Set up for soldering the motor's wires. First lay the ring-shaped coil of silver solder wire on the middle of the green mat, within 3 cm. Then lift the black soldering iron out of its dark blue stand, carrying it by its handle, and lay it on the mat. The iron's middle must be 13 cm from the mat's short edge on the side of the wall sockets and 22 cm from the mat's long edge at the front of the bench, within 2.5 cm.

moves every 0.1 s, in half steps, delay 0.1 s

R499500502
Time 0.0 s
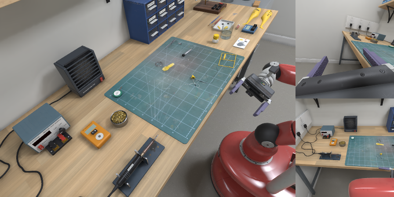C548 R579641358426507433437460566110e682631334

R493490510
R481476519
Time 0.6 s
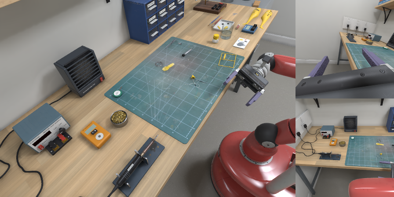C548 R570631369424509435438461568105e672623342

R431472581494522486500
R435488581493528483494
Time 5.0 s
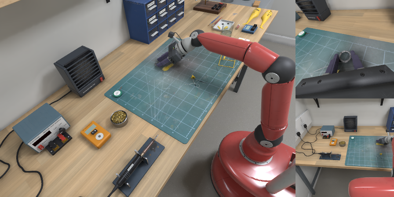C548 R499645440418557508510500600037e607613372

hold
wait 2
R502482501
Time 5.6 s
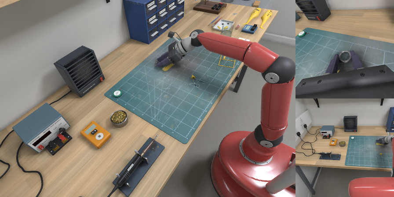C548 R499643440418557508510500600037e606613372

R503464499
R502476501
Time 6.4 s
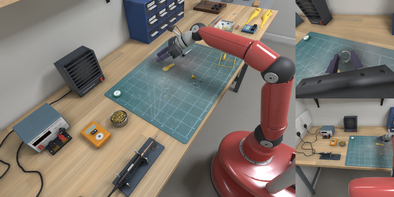C548 R499638440418557508510500600037e606613372

R531498467498502499500
R550498447498504499500
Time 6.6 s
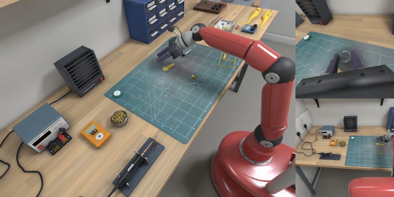C548 R501638438418557508510500600037e610612369

R563498431499506497500
R569498423499506497500
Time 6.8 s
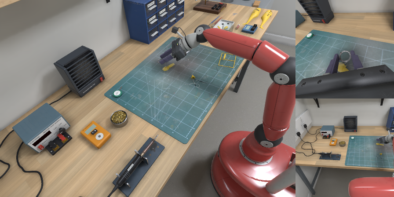C548 R506638432419557509512501599037e619611364

R567502424500506496500
R555518438
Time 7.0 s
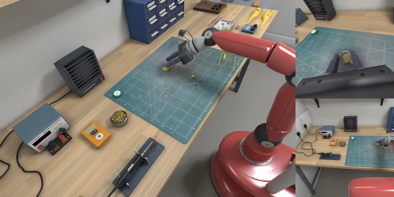C548 R514638424419558511514500599037e628610358

R539532455499504497500
R521538477
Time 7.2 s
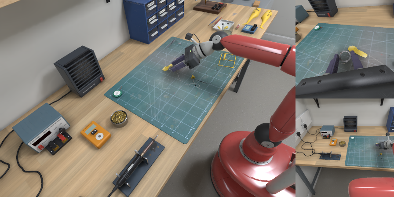C548 R518639419420559513515500599037e632610356

R509532491
R503518499
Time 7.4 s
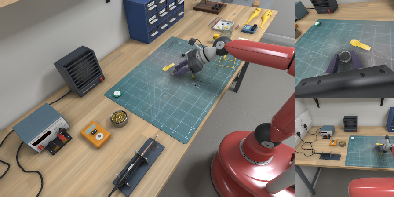C548 R520644416421559513517500599037e636610354

hold
hold
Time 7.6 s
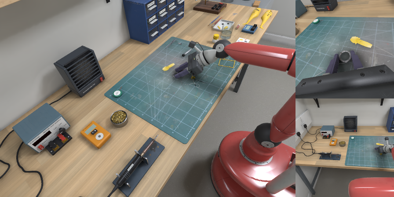C548 R520646416421559513516500599037e636610354

R502498501500500500517
hold
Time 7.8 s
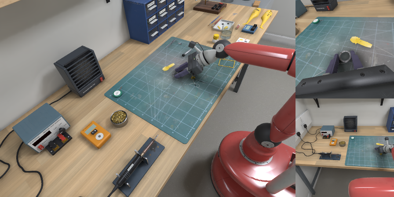C548 R520645416421560513516500599042e636610354

hold
hold
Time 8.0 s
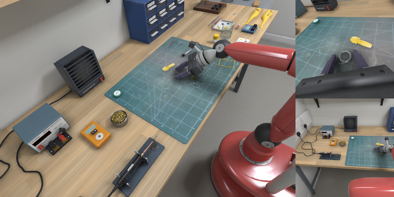C548 R520645416421560513516500599054e636610354

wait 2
R503476499
R499452493500498500500
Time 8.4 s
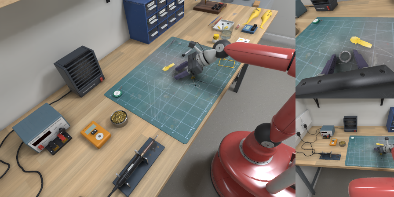C548 R520645416421560513516500599054e636610354

R488436467500490500500
R476438438500482500500
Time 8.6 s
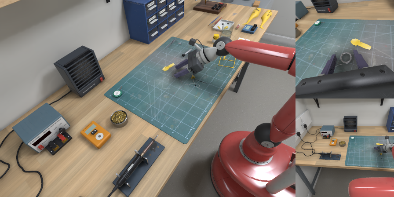C548 R520641415421560513516500599054e636610354

R466452414500476500500
R460468400500474500500
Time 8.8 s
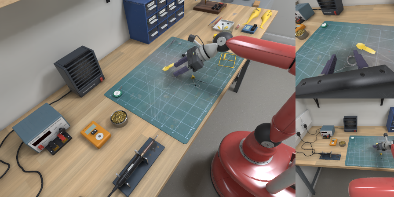C548 R517633407420560506508500600054e635610354

R459478393500472500500
R460482391500470500500
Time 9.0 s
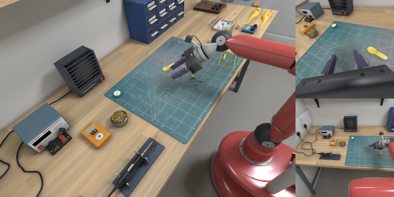C548 R512630396420560499498500600054e634610354

R460486391500470500500
R460488391500470500500
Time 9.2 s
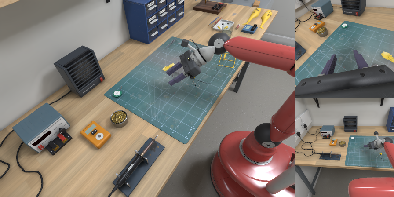C548 R508629384421560490487500599054e632610355

R463490390500468500500
R465492389500468500500
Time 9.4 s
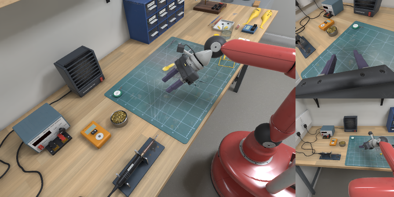C548 R503628373422560482477500597054e629610356

R467494390500468500500
R467496390500468500500
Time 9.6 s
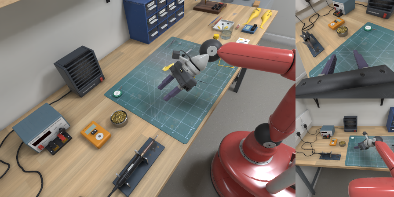C548 R499627361425561473466499594054e625610356

R467496390500468500500
R468496388500468500500
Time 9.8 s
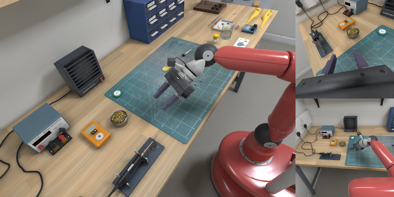C548 R497627352428561467457499591054e623610357

R467496390500470500500
R464496393500470500500
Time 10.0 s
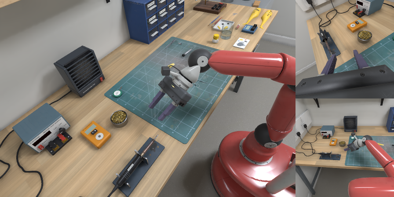C548 R492627338434562457445499583054e614611357

R461498394498470499500
R459498397498472499500
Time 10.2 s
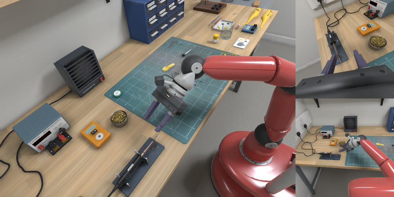C548 R488627326439562450436499577054e606612358

R455500404500476500500e414524484
R457500414500478500500e415530478
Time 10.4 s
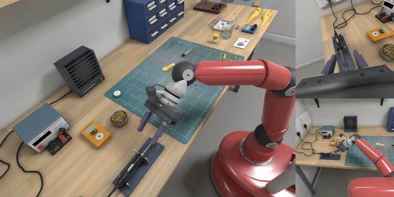C548 R483627316445562444429500570054e597615356

R464502431500482500500
R470502453499490502500
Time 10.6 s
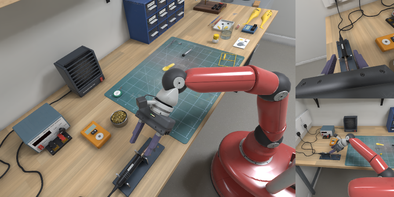C548 R480627309449563441425500566054e592616355

R486498475499496502500
hold
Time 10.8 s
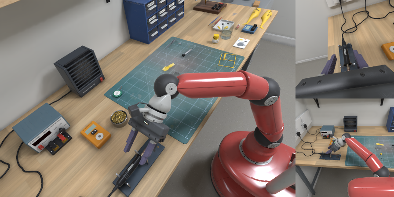C548 R475628302451562439422500562054e585619353

R502496501
hold
